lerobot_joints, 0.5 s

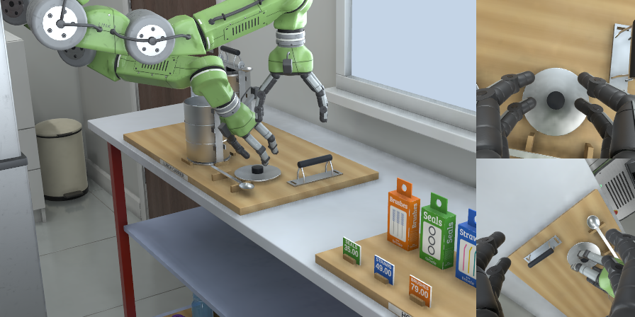R joints 10 -25 86 45 129 137 -25, 473 -262 208, 0 1 -100, -81 59 1, 119, tips 19 -68 146, 18 67 147, -18 68 147, -18 -68 147. L joints -50 -10 55 40 126 82 -47, 488 -97 74, 55 9 -83, 17 -99 0, 50, tips 19 33 147, 18 -33 147, -18 -33 147, -18 33 147. Torso joints 840. Base. Camera -409 -1628 678, 45 83 -33, 87 -49 -4
{"right_j1.pos": 9.6, "right_j2.pos": -24.7, "right_j3.pos": 86.3, "right_j4.pos": 45.5, "right_j5.pos": 129.0, "right_j6.pos": 136.6, "right_j7.pos": -24.6, "right_grip.pos": 95, "right_thumb_x.pos": 18.5, "right_thumb_y.pos": -67.8, "right_thumb_z.pos": 146.4, "right_index_x.pos": 18.4, "right_index_y.pos": 67.5, "right_index_z.pos": 146.6, "right_middle_x.pos": -18.4, "right_middle_y.pos": 68.2, "right_middle_z.pos": 146.7, "right_ring_x.pos": -18.4, "right_ring_y.pos": -68.2, "right_ring_z.pos": 146.8, "left_j1.pos": -49.7, "left_j2.pos": -10.0, "left_j3.pos": 55.0, "left_j4.pos": 39.8, "left_j5.pos": 125.6, "left_j6.pos": 81.7, "left_j7.pos": -46.9, "left_grip.pos": 40, "left_thumb_x.pos": 18.7, "left_thumb_y.pos": 33.4, "left_thumb_z.pos": 146.8, "left_index_x.pos": 18.4, "left_index_y.pos": -32.7, "left_index_z.pos": 146.6, "left_middle_x.pos": -18.4, "left_middle_y.pos": -32.7, "left_middle_z.pos": 146.6, "left_ring_x.pos": -18.4, "left_ring_y.pos": 33.2, "left_ring_z.pos": 146.7, "t1.pos": 839.5, "forward.pos": 0.0, "left.pos": 0.0, "turn_left.pos": 0.0}

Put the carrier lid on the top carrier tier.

{"right_j1.pos": 9.6, "right_j2.pos": -24.7, "right_j3.pos": 86.4, "right_j4.pos": 45.5, "right_j5.pos": 129.0, "right_j6.pos": 136.6, "right_j7.pos": -24.6, "right_grip.pos": 94, "right_thumb_x.pos": 18.5, "right_thumb_y.pos": -67.7, "right_thumb_z.pos": 146.5, "right_index_x.pos": 18.4, "right_index_y.pos": 67.5, "right_index_z.pos": 146.5, "right_middle_x.pos": -18.4, "right_middle_y.pos": 68.2, "right_middle_z.pos": 146.7, "right_ring_x.pos": -18.4, "right_ring_y.pos": -67.6, "right_ring_z.pos": 146.9, "left_j1.pos": -49.3, "left_j2.pos": -7.0, "left_j3.pos": 50.4, "left_j4.pos": 37.8, "left_j5.pos": 126.4, "left_j6.pos": 77.5, "left_j7.pos": -43.7, "left_grip.pos": 40, "left_thumb_x.pos": 18.7, "left_thumb_y.pos": 33.4, "left_thumb_z.pos": 146.8, "left_index_x.pos": 18.4, "left_index_y.pos": -32.5, "left_index_z.pos": 146.7, "left_middle_x.pos": -18.4, "left_middle_y.pos": -32.5, "left_middle_z.pos": 146.7, "left_ring_x.pos": -18.4, "left_ring_y.pos": 33.5, "left_ring_z.pos": 146.7, "t1.pos": 839.6, "forward.pos": 0.0, "left.pos": 0.0, "turn_left.pos": 0.0}
